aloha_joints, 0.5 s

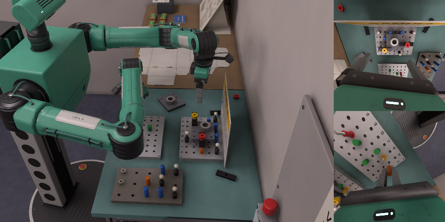R joints 87 7 -87 116 -92 93 39, 371 78 951, 0 0 -100, -94 34 0, 14. L joints 88 17 -64 78 83 -115 60, 651 70 1098, 0 0 -100, 0 -100 0, 110. Torso joints 600. Camera 790 -939 1886, -20 72 -66, 97 24 -3
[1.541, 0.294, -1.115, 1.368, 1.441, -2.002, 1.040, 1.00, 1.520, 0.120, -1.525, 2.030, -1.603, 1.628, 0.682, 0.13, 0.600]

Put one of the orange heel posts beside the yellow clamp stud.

[1.541, 0.295, -1.115, 1.369, 1.441, -2.001, 1.040, 1.00, 1.487, 0.123, -1.563, 2.028, -1.653, 1.601, 0.678, 0.00, 0.600]
